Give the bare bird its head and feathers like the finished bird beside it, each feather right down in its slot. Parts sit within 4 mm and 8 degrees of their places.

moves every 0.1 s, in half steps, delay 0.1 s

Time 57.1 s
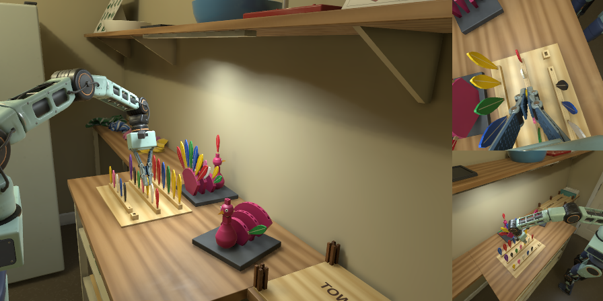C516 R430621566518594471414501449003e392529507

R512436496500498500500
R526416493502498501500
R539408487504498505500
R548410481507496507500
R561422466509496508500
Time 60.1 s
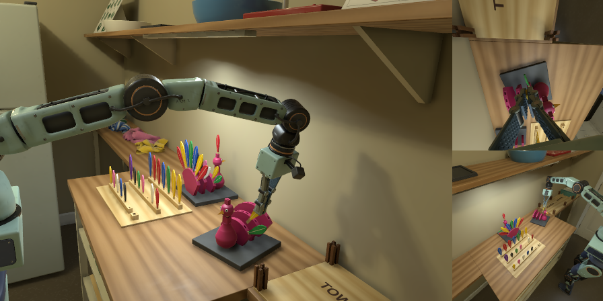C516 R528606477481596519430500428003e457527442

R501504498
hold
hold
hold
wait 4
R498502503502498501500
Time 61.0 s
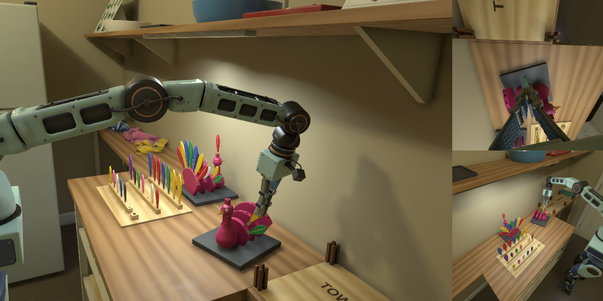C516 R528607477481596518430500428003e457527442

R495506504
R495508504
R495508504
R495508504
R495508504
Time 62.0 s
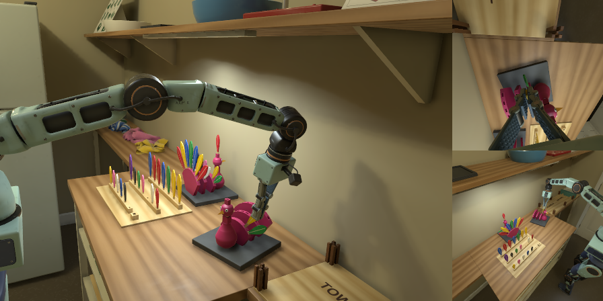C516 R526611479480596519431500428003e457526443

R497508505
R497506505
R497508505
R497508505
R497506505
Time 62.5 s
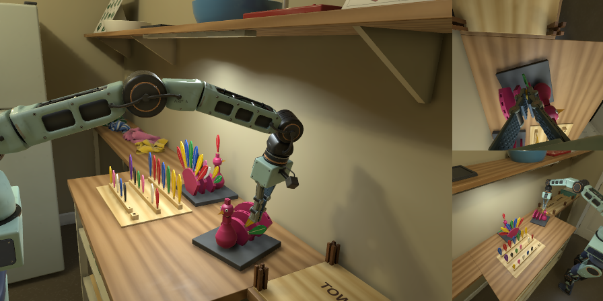C516 R525613480481596519431501428003e456525443

hold
hold
R500500500
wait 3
R500500500500500500514
hold
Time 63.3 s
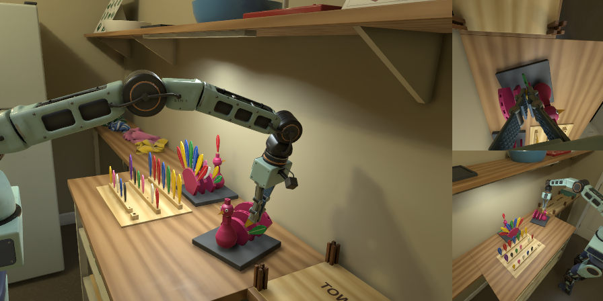C516 R525613480481596519431501428003e456525444

hold
hold
R498494503
R489476510
R478454519
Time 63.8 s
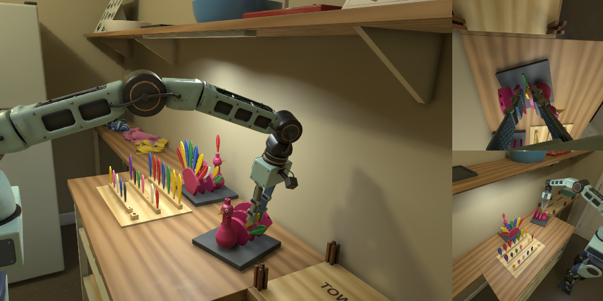C516 R525613480481596519431501428020e456524444

R467432529500502500500
R455424540
R440432552498502499500
R426450562497504501500
R419474566
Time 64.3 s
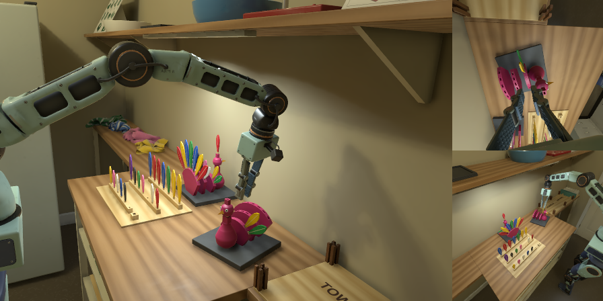C516 R515596490482596519430501429020e447507447

R417492568500504500500
R416504570500504500500
R415508568498504499500
R417512568
R417510568498504499500
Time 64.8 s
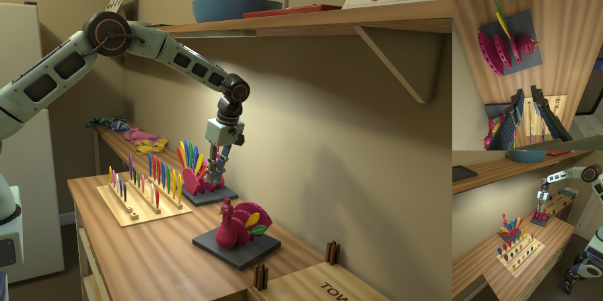C516 R492594508483597519427501431020e433494454

R416510567497506501500
R415510568
R416510570500504500500
R417510568498506499500
R416510567498506499500
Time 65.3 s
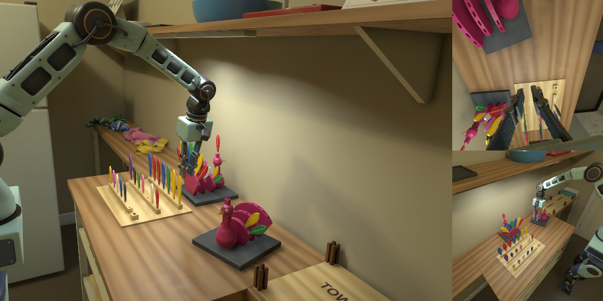C516 R470597527484597518425500434020e422489462

R415510568498506499500
R416510570498506499500
R416510570501506498500
R415512568501506498500
R419510566498504499500
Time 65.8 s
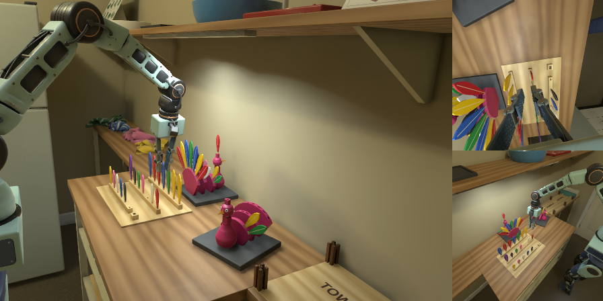C516 R447600547487598518421500439020e411489472

R417510568498504499500
R416510570498506499500
R417510568500506500500
R417510568500506500500
R417512568
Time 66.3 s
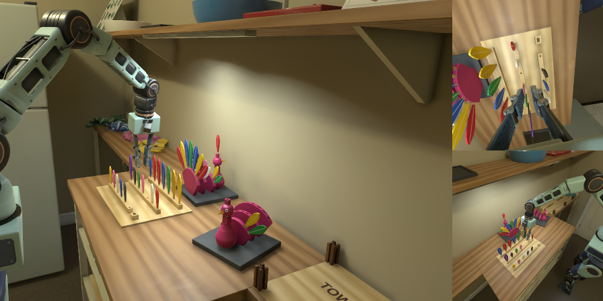C516 R425602566489598517418500443020e400493483

R417510568499504497500
R416510570499504497500
R416510570501504498500
R417514568500504500500
R422516564500504500500
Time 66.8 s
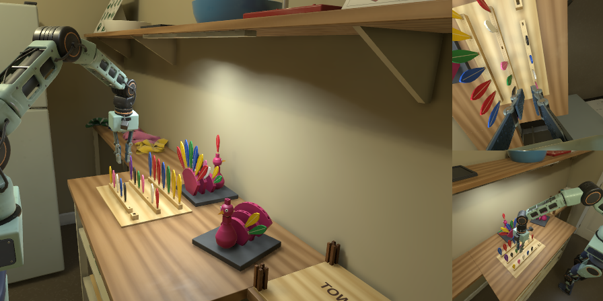C516 R402605585491598516416501446020e389503495

R437518552500504500500
R453516539
R470514524
R483512515
R492508509
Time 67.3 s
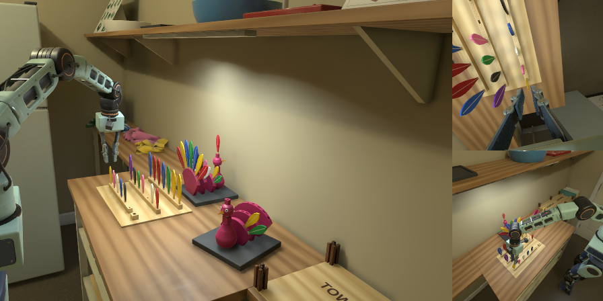C516 R387610597492598515414501448020e381515503

R497506505
hold
hold
hold
hold
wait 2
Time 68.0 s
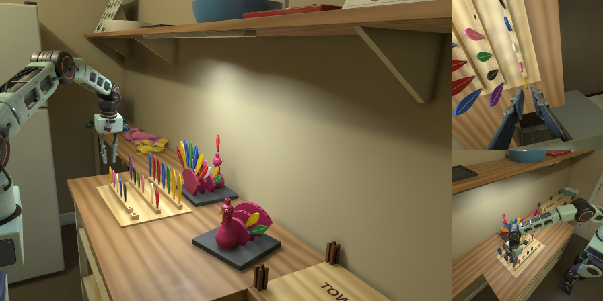C516 R385611599491598516414501448020e380517504

hold
R501520503
R504540505500502500500
R502552504
R502550501
R500538500
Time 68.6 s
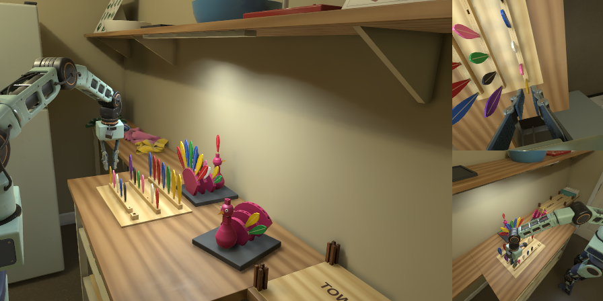C516 R386621599491598516414501449020e381523506

R500522500
R500510500
hold
hold
R500498500500500500480
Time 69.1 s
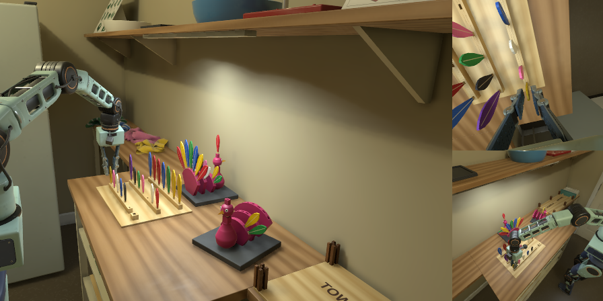C516 R386624599491598516414501449020e381524507

hold
R500500500
hold
hold
hold
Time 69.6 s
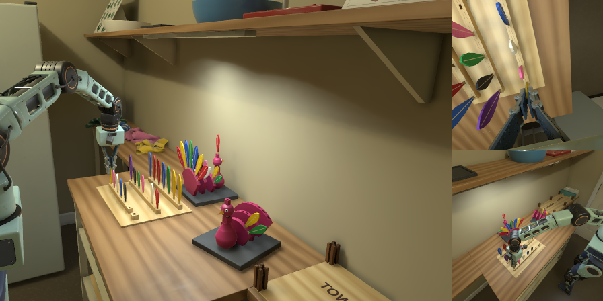C516 R386624599491598516414501449003e381524507

R500500500
R500492500
R500482500
R500468500
R505460496
R525454480498500499500e516460482
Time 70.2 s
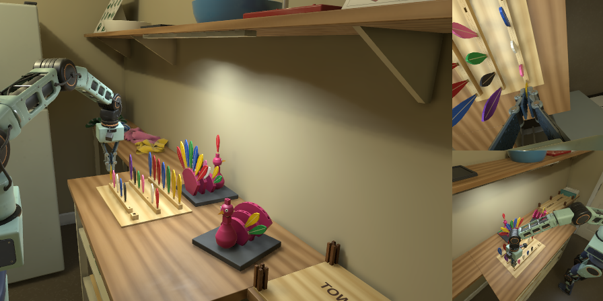C516 R386619599491598516414501449003e381522506

R550454461497498498500
R569460445495496497500
R578472436492496495500
R576482428490496493500
R573488421488496492500
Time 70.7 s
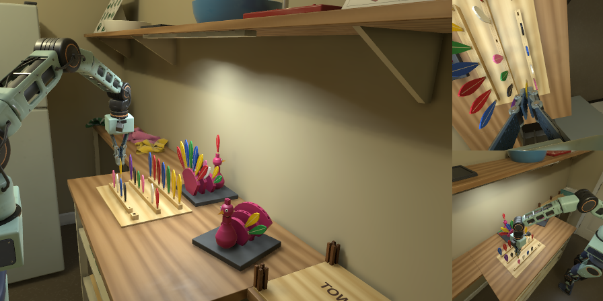C516 R402609586494599512415502447003e387509499

R568492418489494491500
R563496415488494490500
R561498411485494490500
R557500409485494490500
R559502410486492488500
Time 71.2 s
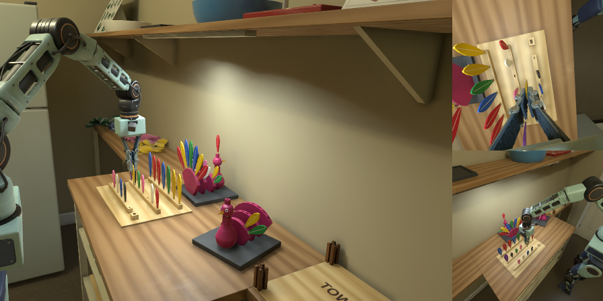C516 R419607563502600501418503443003e390497490

R560502412486494488500
R565502416485494490500
R571502420485492490500
R579500427486492488500
R583500432484494487500
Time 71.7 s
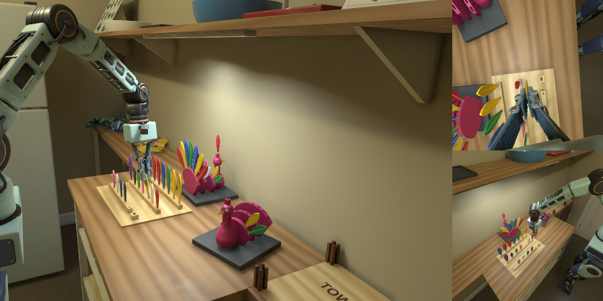C516 R437608539512599489423503437003e392490483

R584500440486494488500
R592500443486494488500
R597498451488494490500e533512500
R597498458488494490500
R598498459488494490500
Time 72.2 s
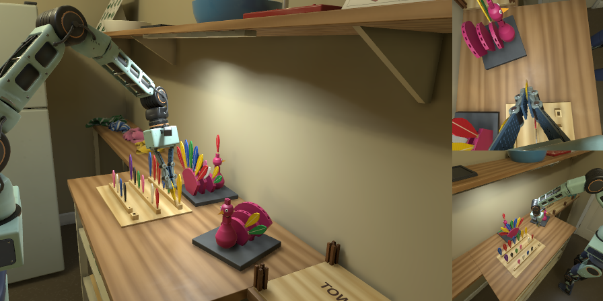C516 R461608524522595478426502432003e398491482

R597498461489494491500
R600498460491494492500
R596500460491494492500
R580500466493496493500
R560498474496498495500
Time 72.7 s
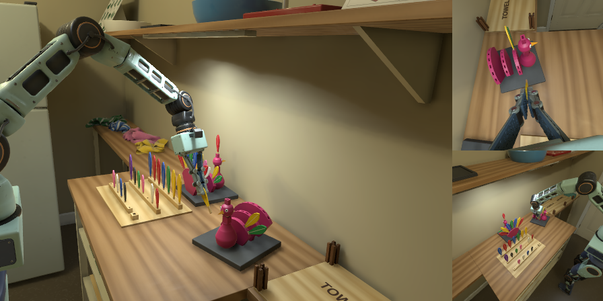C516 R487607512530590470430500428003e408497483

R539498480
R526500486
R513500492
R507500497
R504500498
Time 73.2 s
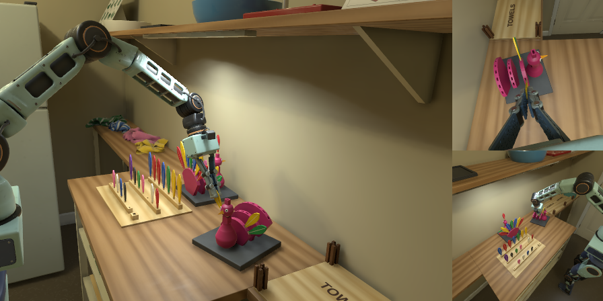C516 R495607508532590469431500428003e413500482

hold
hold
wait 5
R503502499
R506506499
R507508497
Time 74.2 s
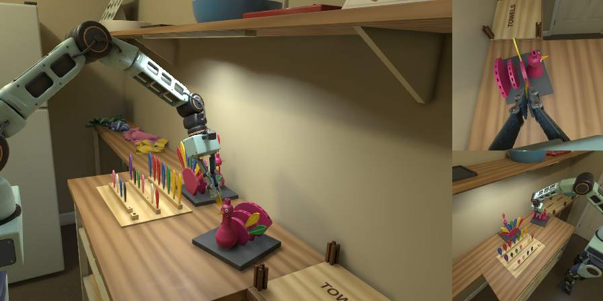C516 R496608508532590469431500428003e414500482

R505508496
R505508496
R503510495
R503510495
R503508495
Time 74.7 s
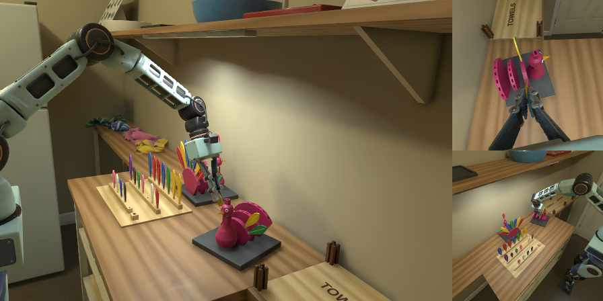C516 R497610507532590470431500428003e415501483

R505508496
R505508496
R505508496
R505508496
R505508496
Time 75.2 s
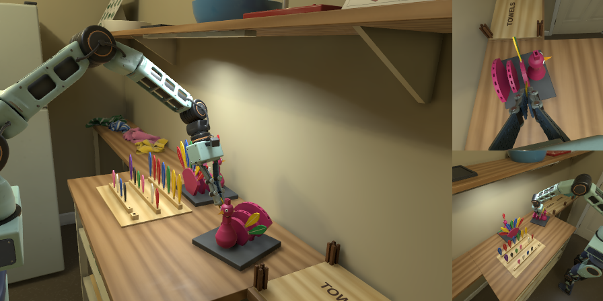C516 R499612506532590469431500428003e416502483

R502506497
hold
hold
R502500501
hold
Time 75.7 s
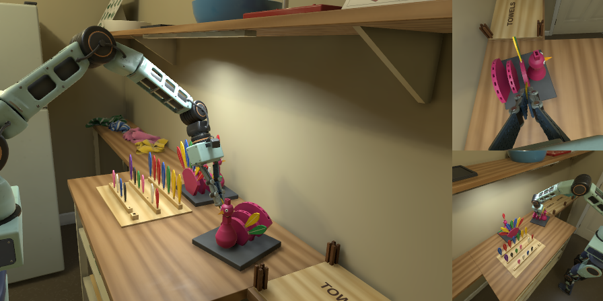C516 R499612505532590469431500428003e416503483

hold
hold
R500500500500500500514
hold
hold
hold
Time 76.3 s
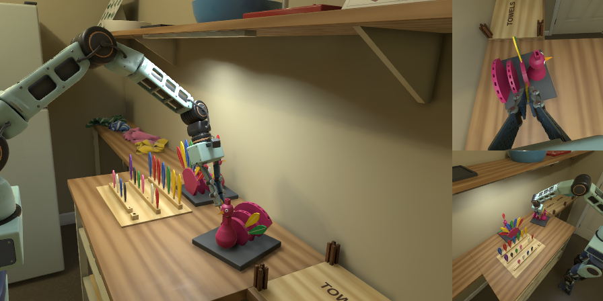C516 R499612505532590469431500428013e416503483

R495498504
R483492515
R464484529503500499500
R444474549507502504500
R430468559509504508500
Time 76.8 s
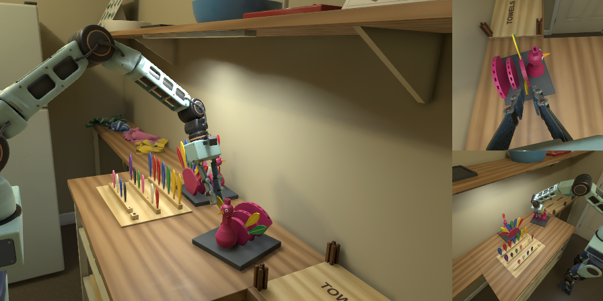C516 R495611509532590470431501428020e414501483

R421470566512504510500
R418474563516506513500
R415478564519508515500
R418478563518508516500
R419478566520508518500
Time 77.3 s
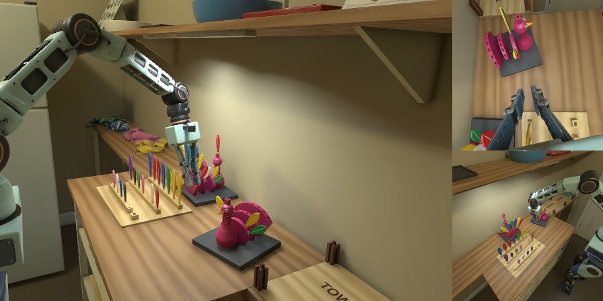C516 R474603526522596481427503432020e406495482

R420480567520508518500
R422490571521508519500
R426502576521508519500
R431512577521508519500
R431516579522508517500
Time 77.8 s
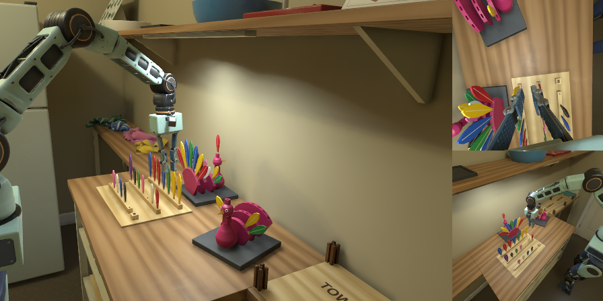C516 R453600546505600499422504438020e404492481

R431516579521508516500
R430516581521508516500
R430516581521508516500
R432514582519508515500
R431516579517506514500
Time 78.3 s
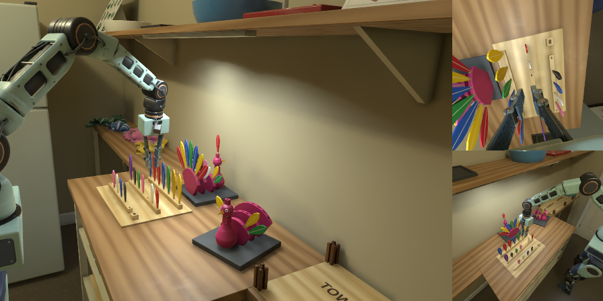C516 R434604568491598518417503445020e404497485

R437518574516506513500
R449518560511504509500
R465518542507502504500
R476516525
R488516511
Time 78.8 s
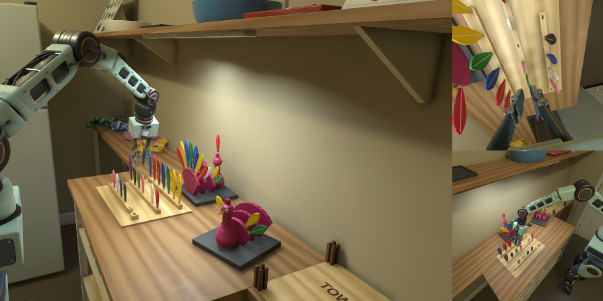C516 R420609586483594529414501449020e402504492

R496510507
R498506503
R497504501
hold
hold
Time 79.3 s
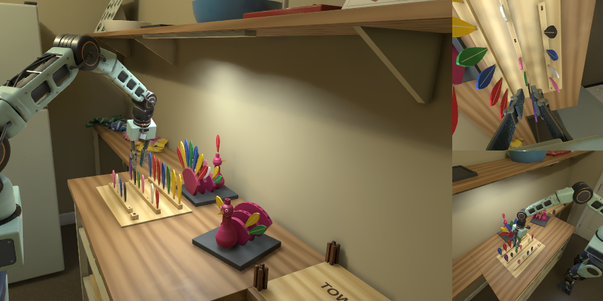C516 R418611588483594530414501449020e402506493

hold
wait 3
R502518501
R503540499502502501500
R502552501
R502548501
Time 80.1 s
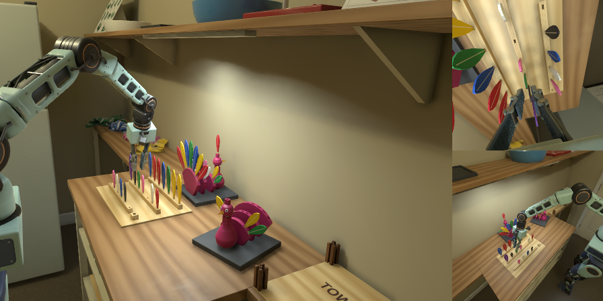C516 R418616587483594530414501449020e403508494

R500536500
R500524500
R500510500
hold
hold
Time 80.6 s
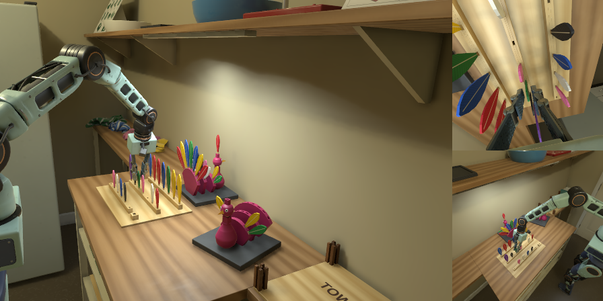C516 R418624588483594531414501449020e404512496

R500500500500500500480
hold
hold
hold
hold
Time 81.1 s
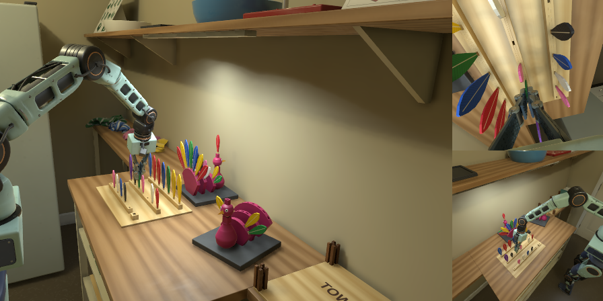C516 R418624588483594531414501449003e404512496

hold
R500498500
R500492500e508496495
R500482500
R500470500
R505460496
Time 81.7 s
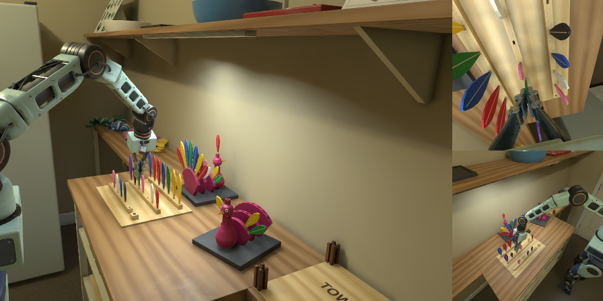C516 R418622588483594531414501449003e405511495

R529454478498498499500
R556450458495498497500
R574458441488496492500
R581466434482494488500
R580468425476492482500
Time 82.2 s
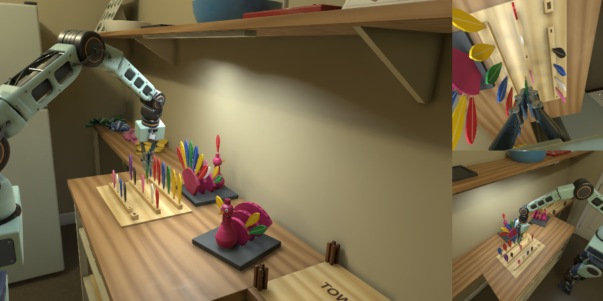C516 R430610577487596525415502447003e406503489

R571466420474492478500
R564464413470490476500
R560466408469490475500
R562478409469490475500
R567490412469490475500
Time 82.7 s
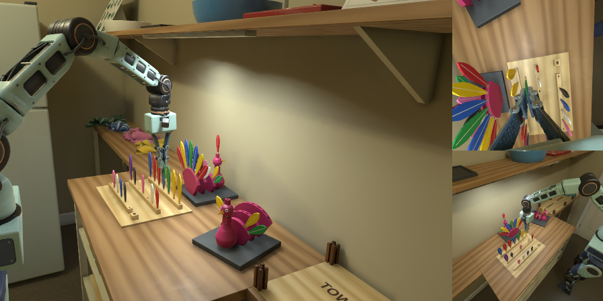C516 R448601555505600500420504440003e403497486

R574510417468490476500
R575524422469490475500
R580536425470490476500
R581540431474492478500
R584546430475492479500
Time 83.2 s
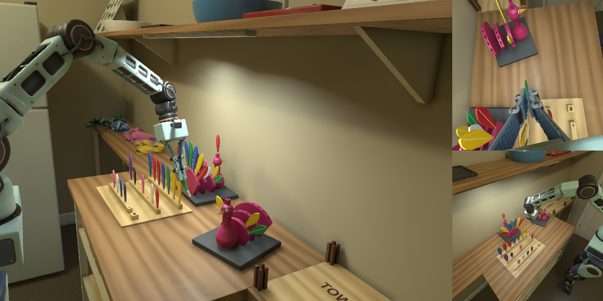C516 R468605533527593475427503432003e401499488

R579544434479492481500
R570536441484494485500
R558524452488496490500
R540514464
R525506480
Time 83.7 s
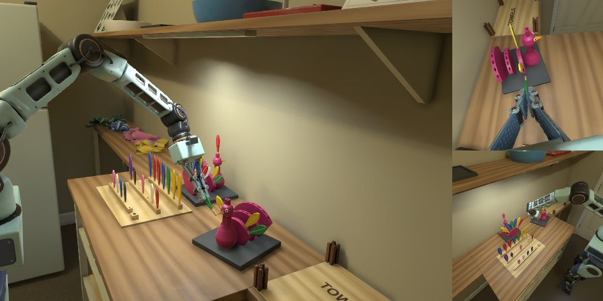C516 R487614517540583462430500428003e404508493

R514502490
R507500493
R503500495
hold
hold
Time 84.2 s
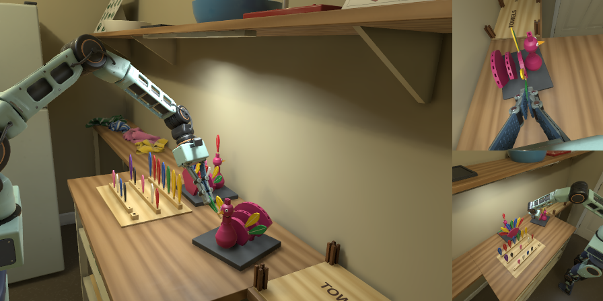C516 R490615514540583462430500428003e406508492

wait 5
R504502498499498497500
R507504497
R508506495
R506506494
R507506493
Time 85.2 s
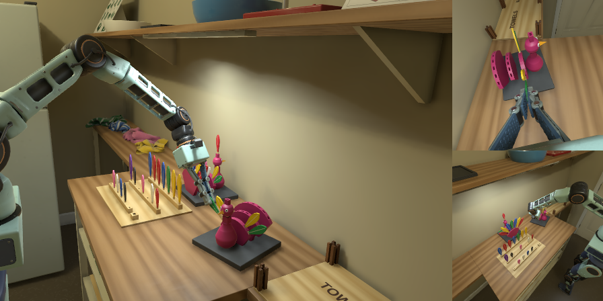C516 R491616514541583462431501428003e406509493

R506506494
R506508494
R506506494
R507506493
R507506493
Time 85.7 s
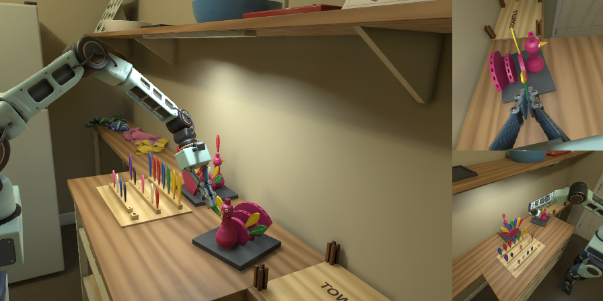C516 R492618512541583462431501428003e407509493

R507508493
R507506493
R506506494
R505506496
R504504498
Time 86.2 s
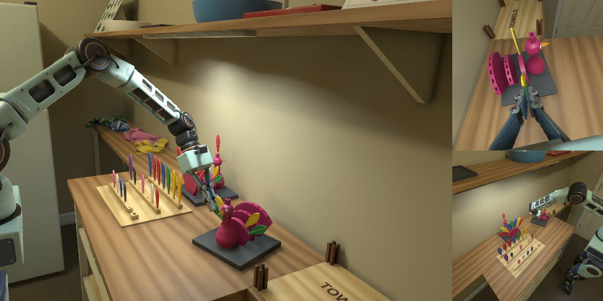C516 R494619510541583462431501428003e409510493

hold
hold
R500500500
hold
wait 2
R501500498500500500514
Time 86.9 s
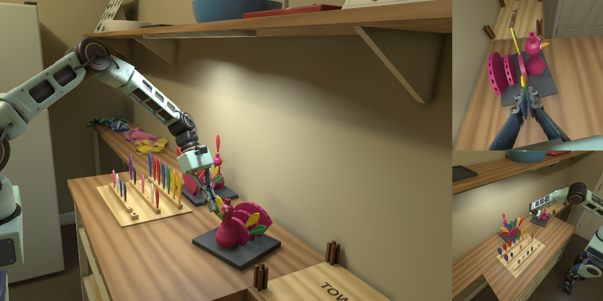C516 R494619510541583462431501428003e409510493

hold
hold
hold
R496496507500500500519
R485486516
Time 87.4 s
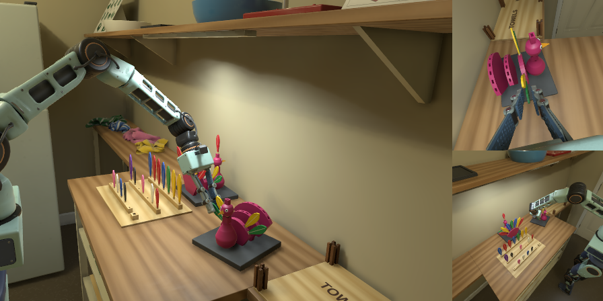C516 R494619510541583462431501428022e409510493

R470470528500496500500
R451454542500490500500
R439446556500482500500
R438452569498476499500
R441460579498470499500
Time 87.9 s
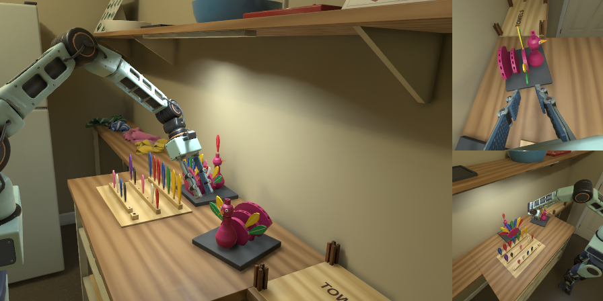C516 R481608523546583467441501419039e398503492

R445468581498468499500
R444468585501466498500
R445470584501464498500
R445472581500464500500
R449472579498464499500
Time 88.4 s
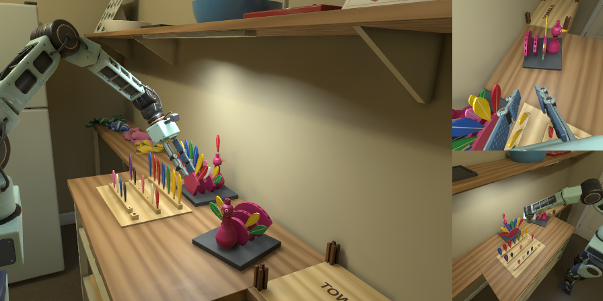C516 R468600544554582482467501406039e389499492

R450472577501464498500
R449474579501462498500
R450472577500462500500
R450474580500464500500
R447480585501464498500
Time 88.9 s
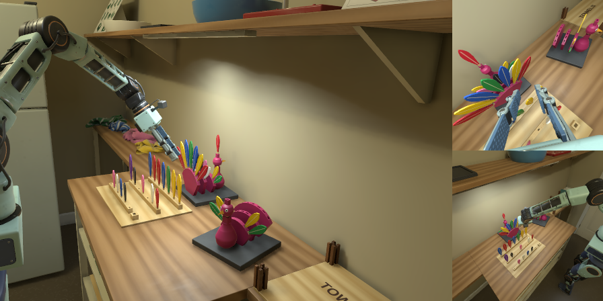C516 R454592565558581501501501400039e383497492

R443496584499462497500
R440510585499462497500
R443520584500464500500
R441524586500466500500
R440524588503468499500
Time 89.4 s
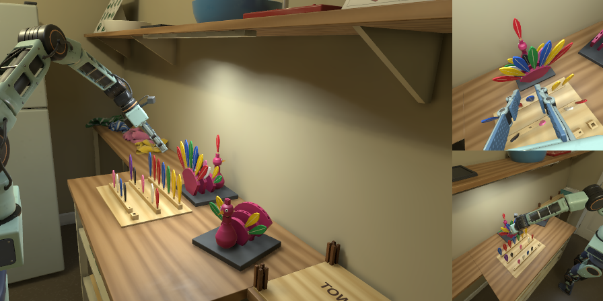C516 R439593588556581520534500406039e379502495

R443524580503474499500
R456522564500480500500
R470522545500486500500
R482520527
R489516517
